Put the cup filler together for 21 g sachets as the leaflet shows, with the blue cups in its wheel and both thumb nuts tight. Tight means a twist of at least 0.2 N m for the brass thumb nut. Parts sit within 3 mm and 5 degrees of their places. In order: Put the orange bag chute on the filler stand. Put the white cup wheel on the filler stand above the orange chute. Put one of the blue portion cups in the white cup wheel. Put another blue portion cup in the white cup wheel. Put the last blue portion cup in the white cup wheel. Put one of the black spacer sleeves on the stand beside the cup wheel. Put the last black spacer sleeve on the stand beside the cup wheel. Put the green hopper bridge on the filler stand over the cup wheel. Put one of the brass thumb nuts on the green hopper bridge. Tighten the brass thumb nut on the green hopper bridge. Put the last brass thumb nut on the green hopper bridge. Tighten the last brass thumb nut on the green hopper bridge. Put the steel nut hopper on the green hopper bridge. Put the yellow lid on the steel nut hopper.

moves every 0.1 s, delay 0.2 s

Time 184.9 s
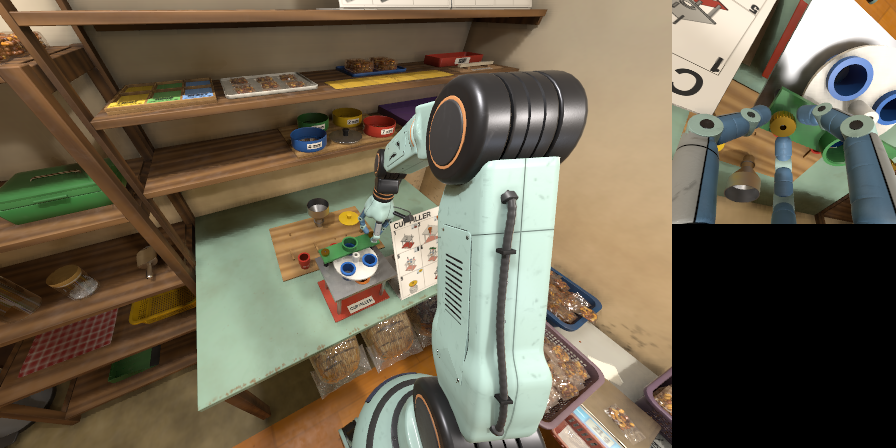C544 R530635379493600499410493456030t500477646i519511646m480511646e539523308 E476544

R497501501501499495500i501500500m500501500
hold
Ri501501500
hold
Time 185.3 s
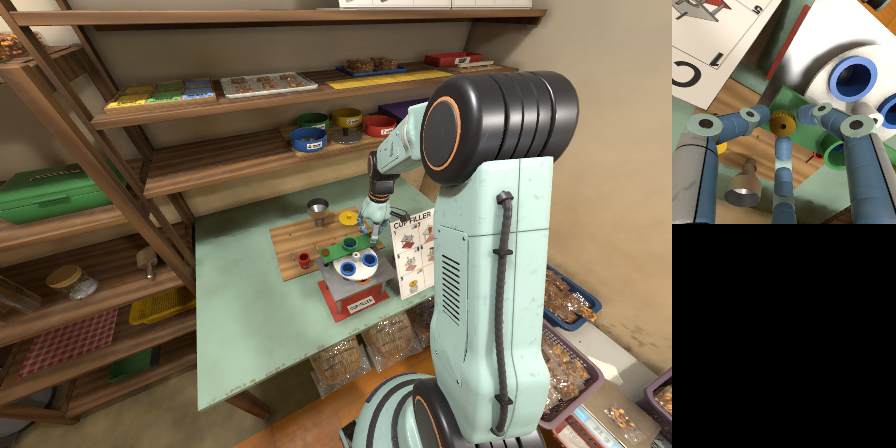C544 R530635379500600500411500455031t500476646i520511646m480511646e538523308 E476544

R500500500500501500500t500503500i496498500m504498500
R500500500500504500500
R500500500500511500500t500503500
R500500500500527500500t500499500i496498500m504498500
R500500500500544500500i501500500m504498500
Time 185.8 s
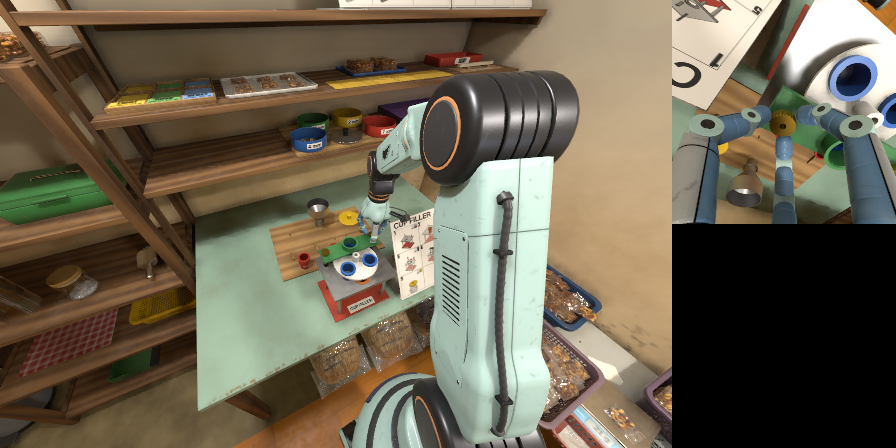C544 R530635379500600500409500460026t500478646i517510646m482510646e538523308 E476544

R500500500499551500500t500500501i499500500m500499500
R500500500499552500500t500506499i494496497m506495497
R501500500499553499500t500511496i487493494m511491493
R501500500500553499500t500513494i484491491m516489490
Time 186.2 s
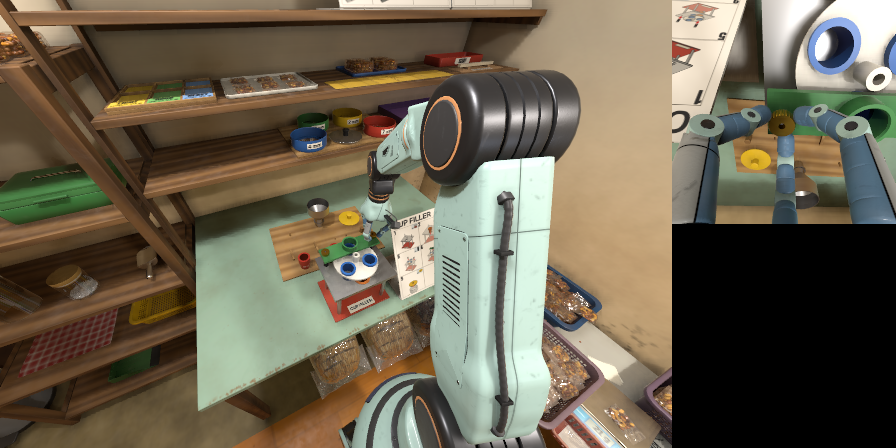C544 R530635379499600500403499523025t500477647i517510647m484511647e538523308 E476544

R500500500500552500500m516489490
R500499499500552500500
R501499499499553500500i485494492
R500499499499553500500i484494492m515489491
